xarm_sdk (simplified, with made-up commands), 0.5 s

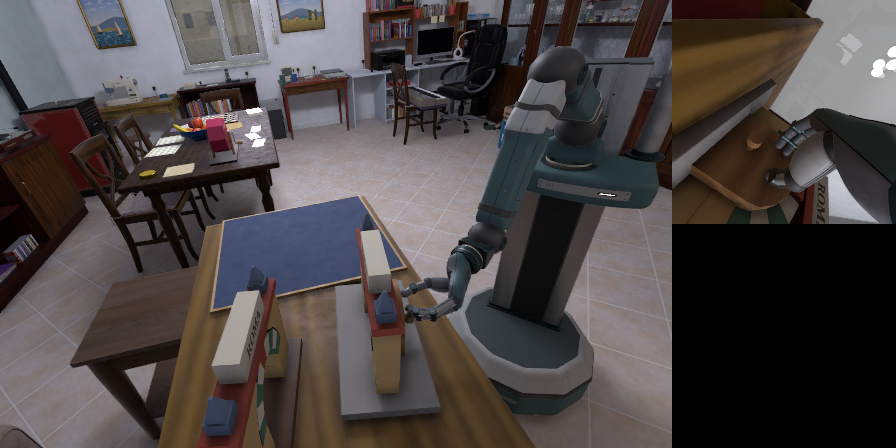R 741 -184 105, 64 -76 -15, 76 64 0, 31, tips 15 24 124, 24 70 125, 7 70 126. Base. Camera 1178 2 589, -66 -53 -53, -58 81 -9
arm.set_servo_cartesian([740.9, -184.3, 105.4, 178.6, 81.3, 128.7])
arm.set_gripper_position(275)
arm.move_thumb(15.1, 24.1, 124.1)
arm.move_index(23.5, 70.5, 125.3)
arm.move_middle(6.6, 69.9, 125.6)
base.move(0.0, 0.0, 0.0)

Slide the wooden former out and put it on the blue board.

arm.set_servo_cartesian([738.4, -179.4, 158.3, 176.3, 86.6, 127.0])
arm.set_gripper_position(282)
arm.move_thumb(15.2, 23.5, 124.2)
arm.move_index(23.5, 70.8, 125.4)
arm.move_middle(6.6, 70.0, 125.8)
base.move(-0.1, 0.0, 0.0)
